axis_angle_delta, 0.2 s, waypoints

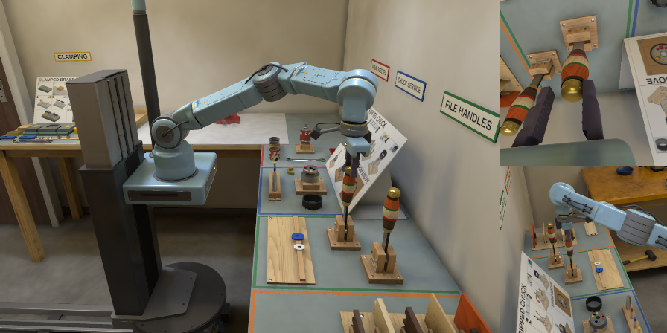R 621 -328 230, -1 -1 -100, -7 100 -1, 36. Base. Camera 419 -1148 592, -6 91 -41, 100 6 -2

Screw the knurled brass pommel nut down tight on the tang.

position: 0.0 0.0 0.0; rotation: -0.01 0.00 1.00 1.5
base: 0.0 0.0 0.0
